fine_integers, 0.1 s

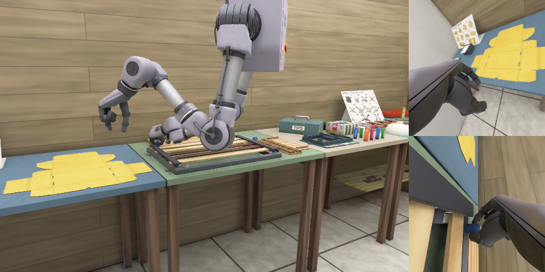R 582 -321 47, 21 -67 -71, 98 14 15, 7, tips 15 30 124, 22 61 125, 5 45 63, -12 43 56, -28 40 51. L 429 299 259, 0 0 -100, -100 -1 0, 26, tips 15 -18 124, 23 -75 125, 5 -43 74, -11 -40 66, -27 -38 59. Base. Camera -161 1171 462, 29 -93 -22, -95 -30 0
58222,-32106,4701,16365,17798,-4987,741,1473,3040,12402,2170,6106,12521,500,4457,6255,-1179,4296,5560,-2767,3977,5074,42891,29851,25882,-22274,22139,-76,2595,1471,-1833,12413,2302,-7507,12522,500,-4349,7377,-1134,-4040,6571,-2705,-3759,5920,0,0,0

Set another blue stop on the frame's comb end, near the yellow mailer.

58206,-32056,4664,16373,17809,-4981,0,1474,2940,12402,2170,6006,12521,500,4458,6246,-1170,4304,5562,-2743,3985,5067,42886,29869,25888,-22274,22139,-74,2613,1449,-1856,12411,2254,-7499,12518,500,-4350,7388,-1144,-4038,6581,-2717,-3786,5872,1,-3,0
